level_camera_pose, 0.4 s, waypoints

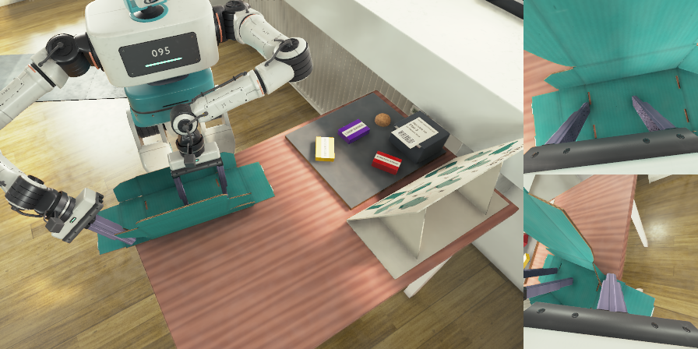R -363 829 420, 61 79 -3, -71 54 -45, 0. L -181 851 551, 8 96 -26, -95 0 -32, 101. Base. Camera 1608, -2 80 60, 100 3 0
R409707355561579497429554455000 L455713388508596474405500468101 B500500500

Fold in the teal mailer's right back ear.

R423708367568570481434549443000 L455716388508597476405500469100
